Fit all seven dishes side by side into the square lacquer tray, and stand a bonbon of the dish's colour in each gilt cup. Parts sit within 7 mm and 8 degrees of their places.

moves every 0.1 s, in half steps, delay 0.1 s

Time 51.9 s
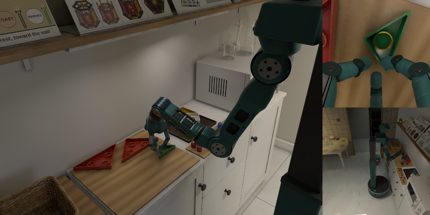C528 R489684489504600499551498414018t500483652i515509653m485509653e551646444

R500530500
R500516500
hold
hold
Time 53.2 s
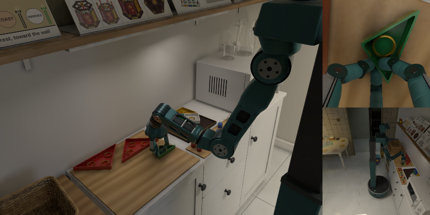C528 R489688489503600500551498414006t500490653i512507653m492505653e552647444

Rt500508496i488493494m510494494
Rt500517491i478487486m518489485
Rt500521488i472484479m524486479
hold
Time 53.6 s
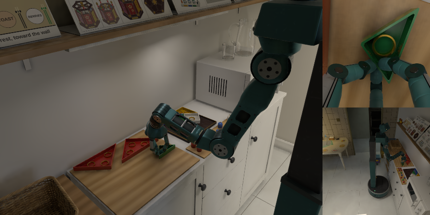C528 R489688489503600500551498414000t500493651i510506652m494503652e552647444

hold
R500494500
R500482500
R500470518501520498500
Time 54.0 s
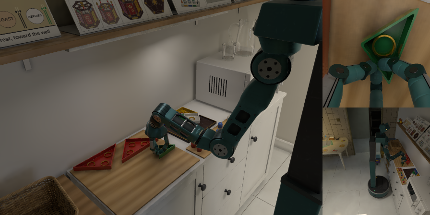C528 R489686489503600500551498414000t500493651i510506652m495503651e552647444

R503460549503552500500
R502460572503574500500
R503470581501582498500
R505480580500584500500
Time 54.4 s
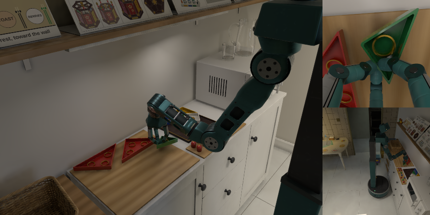C528 R489679500503600499513499401000t500493651i510506652m495503651e545643449

R507488579500582503500
R511496574497582503500
R515500573497582503500
R520504569498582506500
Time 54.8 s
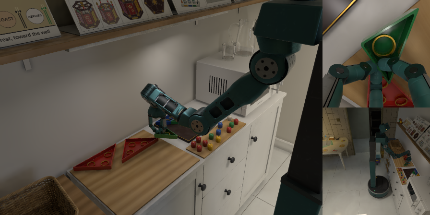C528 R492678519499600496446496416000t500493651i510506652m495503651e533630466

R524506565498582509500
R526506559498582509500
R529506556498580509500
R531506553498580509500
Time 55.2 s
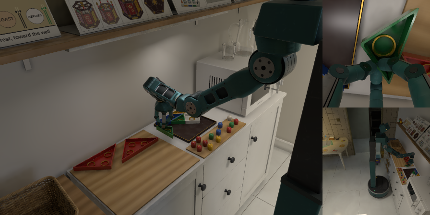C528 R497679532491600497408490463000t500493651i510506652m495503651e531619479

R534504550498582512500
R537502547501582511500
R539500546502582510500
R542498543502582510500
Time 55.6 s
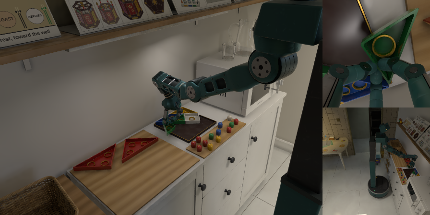C528 R505680543483598506404482523000t500493651i510506652m495503651e535609490

R545496543502582510500
R549494544504582508500
R555492544503582505500
R561492539502582504500
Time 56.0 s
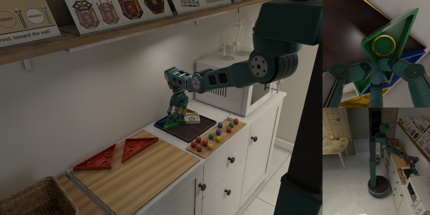C528 R516679553485597518436476573000t500493651i510506652m495503651e543605498

R564490536500582503500
R569492530499582502500
R573492525496582502500
R577498518492582501500
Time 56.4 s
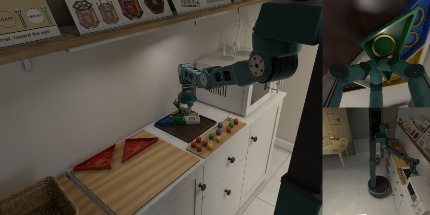C528 R529677559495597524484476596000t500493651i510506652m495503651e550605501

R576498512489582501500
R576502504488580505500
R576506494486580507500
R574510487487578510500
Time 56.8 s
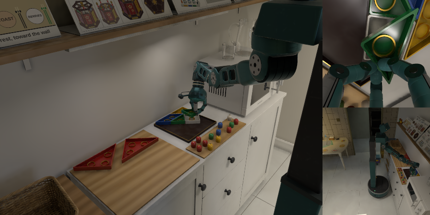C528 R545678560505599515543485589000t500493651i510506652m495503651e561605504

R567512483487576512500
R554512483490564512500
R537510487494544510500
R519506493498524506500
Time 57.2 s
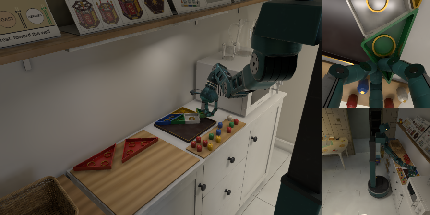C528 R559680556500600503584498555000t500493651i510506652m495503651e576617498

hold
R501500498500502500500
hold
hold
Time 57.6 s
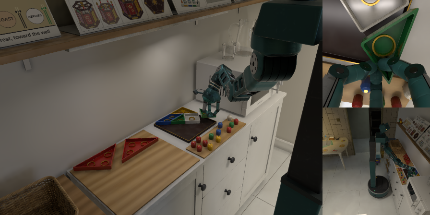C528 R560680556500600503586499551000t500493651i510506652m495503651e577619497

R500506500503502500500
R500514500504504501500
R500522500
R498524499
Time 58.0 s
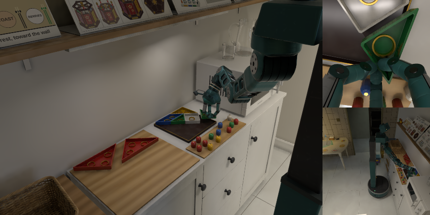C528 R560683556499600505587498549000t500493651i510506652m495503651e577620496

R496516499
R493508496
R494504498
R497506497
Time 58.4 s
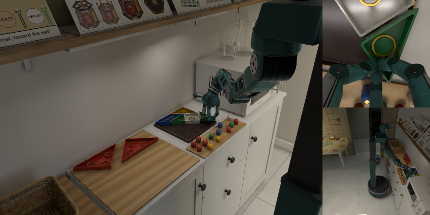C528 R559686555499600505587498549000t500493651i510506652m495503651e576621496

R500510500
R500514500
R502512501
R500510503
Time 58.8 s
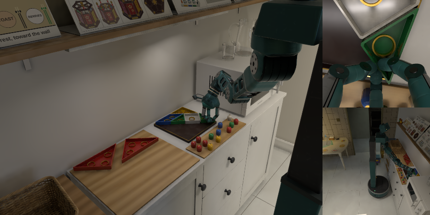C528 R559688556499600505587498549000t500493651i510506652m495503651e576620496

hold
R500500500
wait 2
Rt500515491i476486483m521488484
Rt500505496i487492491m509495492
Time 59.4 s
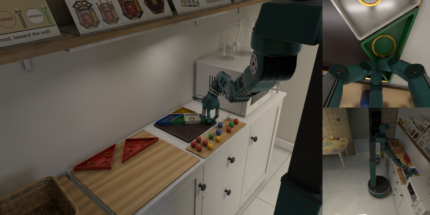C528 R559689556499600505587498549000t500493651i510506652m495503651e576620497

Rt500494500i500500498m496503499
Rt500490502i505503500m491505501
Rt500489503i505503501m490506502
Rt500493502m492505502
R500496500t500498500i503502501m497502501
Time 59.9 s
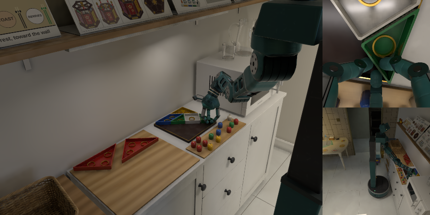C528 R559689556499600505587498549017t500483653i514508652m486508652e576620497

R500488500t500501500m500500501
R500480500m501500500
R500472500t500501500
R476472485500504500500i499499500
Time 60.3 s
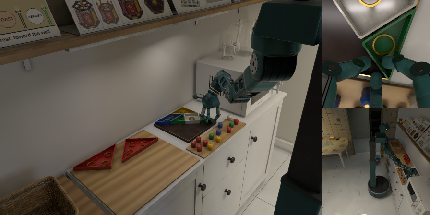C528 R559686556499600505587498549020t500483653i516509653m485509653e576620496

R435482459500508500500
R403490439497512500500
R391492431497512500500
R391492431499512502500
